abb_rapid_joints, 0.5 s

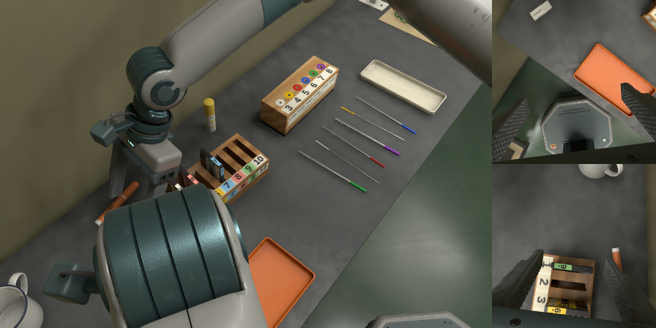R joints -61 138 41 83 125 -43 -19, 755 -331 138, 32 27 -91, 64 -77 0, 84. L joints 103 4 -80 75 -80 103 -106, 616 -69 282, 0 0 -100, 0 -100 0, 128. Torso joints 646. Camera 585 18 754, -5 -57 -82, -100 7 1
T_ROB_R: MoveAbsJ [-61.3,137.9,41.2,83.1,124.8,-42.5,-18.7], vmax, fine, tool0;
T_ROB_R: g_MoveTo 84.2;
T_ROB_L: MoveAbsJ [102.7,4.0,-80.2,75.5,-80.3,103.3,-106.3], vmax, fine, tool0;
T_ROB_L: g_MoveTo 128.0;
Set_torso [646.4];

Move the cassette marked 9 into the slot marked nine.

T_ROB_R: MoveAbsJ [-65.0,138.1,41.2,82.5,123.9,-39.5,-19.5], vmax, fine, tool0;
T_ROB_L: MoveAbsJ [102.6,3.9,-80.3,75.4,-80.3,103.3,-106.4], vmax, fine, tool0;
